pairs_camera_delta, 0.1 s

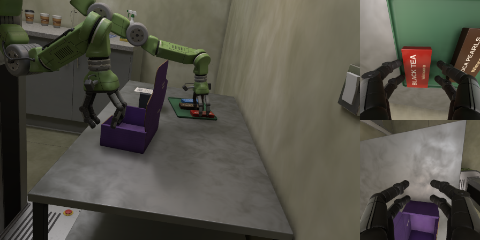R -214 5 914, 2 95 31, -99 -2 12, 43, tips 19 -29 147, 18 30 146, -18 30 147, -18 -30 147. L 104 -46 1567, 4 93 36, -20 -34 92, 72, tips 19 42 146, 18 -46 146, -18 -42 147, -18 42 147. Base. Camera 496, 15 -93 -34

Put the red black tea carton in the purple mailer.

R: position x=+0 y=+0 z=+0 rotation rx=+0.0 ry=+0.0 rz=+0.1 grip=+1 thumb thumb_x=+0 thumb_y=+0 thumb_z=+0 index index_x=+0 index_y=+0 index_z=+0 middle middle_x=+0 middle_y=+0 middle_z=+0 ring ring_x=+0 ring_y=+0 ring_z=-1 | L: position x=-2 y=+4 z=+3 rotation rx=+0.8 ry=+0.0 rz=+0.1 grip=-18 thumb thumb_x=+0 thumb_y=-10 thumb_z=+0 index index_x=+0 index_y=+11 index_z=+0 middle middle_x=+0 middle_y=+10 middle_z=+0 ring ring_x=+0 ring_y=-10 ring_z=+0 | base forward=+0 left=+0 turn_left=+0.0
